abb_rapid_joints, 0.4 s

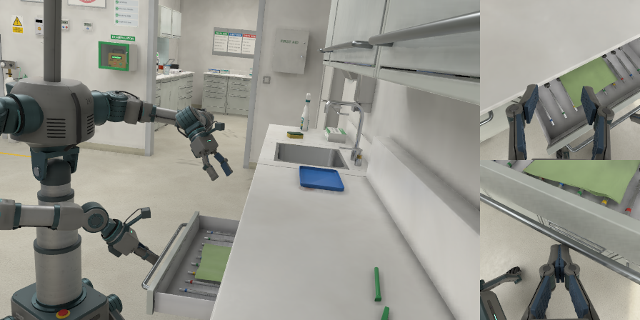R joints 65 43 -86 104 -122 33 10, 537 -52 19, 41 62 -67, 83 -56 0, 0. L joints 80 51 -69 120 -134 80 61, 580 194 231, 72 -6 -69, -8 -100 0, 60. Torso joints 310. Base. Camera 1228 -785 609, -49 83 -27, 84 53 9
T_ROB_R: MoveAbsJ [65.5,43.3,-85.8,103.8,-121.7,32.6,10.2], vmax, fine, tool0;
T_ROB_R: g_MoveTo 0.0;
T_ROB_L: MoveAbsJ [80.0,50.8,-69.2,119.7,-133.8,79.8,61.0], vmax, fine, tool0;
T_ROB_L: g_MoveTo 59.8;
Set_torso [310.1];
Set_base [0.0,0.0,0.0];

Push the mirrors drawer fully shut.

T_ROB_R: MoveAbsJ [71.1,29.0,-87.2,80.5,-104.7,30.2,-5.8], vmax, fine, tool0;
T_ROB_L: MoveAbsJ [79.9,50.9,-69.2,119.8,-133.8,79.6,61.1], vmax, fine, tool0;
Set_base [0.1,-0.1,0.0];
